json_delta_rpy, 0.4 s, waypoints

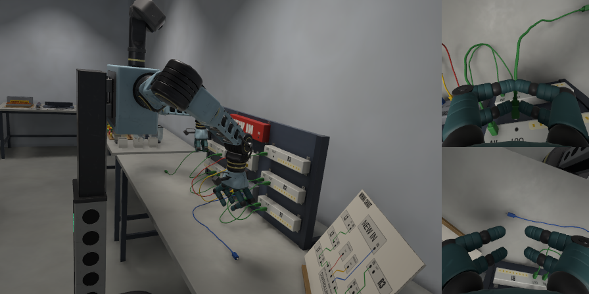R 288 -401 174, 2 1 -100, -30 95 0, 24, tips 19 -20 109, 19 20 109, -19 20 109, -19 -20 109. L 445 259 177, 5 0 -100, 21 98 1, 0, tips 19 4 108, 19 -6 107, -19 -11 108, -19 11 107. Base. Camera -184 -1214 589, 44 87 -22, 90 -43 9

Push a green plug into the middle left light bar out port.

{"right": {"position": {"x": 0.1, "y": 0.1, "z": -0.1}, "thumb": {"thumb_x": 0.0, "thumb_y": -0.5, "thumb_z": -0.3}, "index": {"index_x": 0.0, "index_y": 0.1, "index_z": 0.0}, "middle": {"middle_x": 0.0, "middle_y": 0.3, "middle_z": 0.2}, "ring": {"ring_x": 0.0, "ring_y": 0.3, "ring_z": -0.1}}, "left": {"position": {"x": 23.7, "y": -19.1, "z": -7.7}, "rotation": {"roll": -0.4, "pitch": -0.4, "yaw": 12.5}, "thumb": {"thumb_x": 0.0, "thumb_y": -14.1, "thumb_z": -13.7}, "index": {"index_x": 0.0, "index_y": 20.0, "index_z": -21.6}, "middle": {"middle_x": 0.0, "middle_y": 20.7, "middle_z": -20.6}, "ring": {"ring_x": 0.0, "ring_y": -21.0, "ring_z": -20.5}}, "base": {"forward": 0.1, "left": -0.1, "turn_left": 0.0}}
